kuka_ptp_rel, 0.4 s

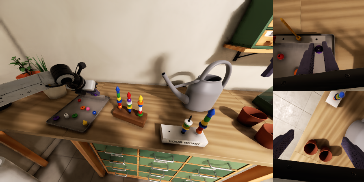R joints 155 54 -125 83 -58 115 -85, 392 -387 327, 0 0 -100, 94 34 0, 128. L joints 84 62 -79 106 -119 70 49, 600 320 92, 62 2 -79, 3 -100 0, 21. Torso joints 305. Base. Head 6 35. Camera 158 9 441, 81 9 -57, 10 -99 0

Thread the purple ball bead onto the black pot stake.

R: PTP_REL {A1 0.04, A2 0.07, A3 -0.01, A4 0.06, A5 -0.02, A6 0.01, A7 0.01}
L: PTP_REL {A1 0.76, A2 0.35, A3 0.57, A4 0.72, A5 0.77, A6 1.16, A7 -0.13}
L: GRIP(0.4)
